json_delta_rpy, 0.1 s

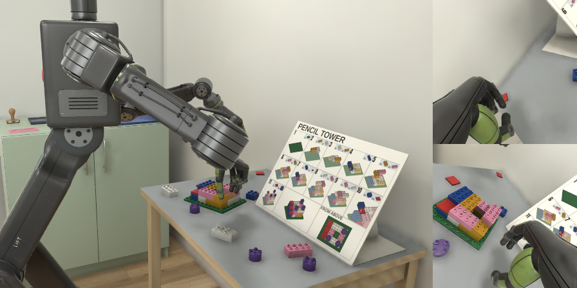R 401 -14 86, 0 1 -100, 76 65 1, 48, tips 15 15 124, 23 78 125, 6 78 125, -10 40 66, -21 39 60. L 503 316 145, 1 0 -100, -100 10 -1, 2, tips 18 -35 107, 18 -60 108, 6 -43 74, -10 -40 66, -22 -39 60. Base. Camera 68 -1175 549, 24 94 -26, 97 -24 3

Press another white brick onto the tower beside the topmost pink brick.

{"right": {"position": {"x": -8.4, "y": -22.7, "z": -6.0}, "rotation": {"roll": 0.2, "pitch": -0.1, "yaw": 0.6}, "grip": 0.39, "thumb": {"thumb_x": -1.0, "thumb_y": -9.0, "thumb_z": 1.0}, "index": {"index_x": 0.0, "index_y": 4.7, "index_z": 1.0}, "middle": {"middle_x": 0.0, "middle_y": 3.5, "middle_z": 1.0}, "ring": {"ring_x": 0.0, "ring_y": 0.0, "ring_z": 1.0}, "little": {"little_x": 0.0, "little_y": -1.0, "little_z": 1.0}}, "left": {"grip": 0.01}}
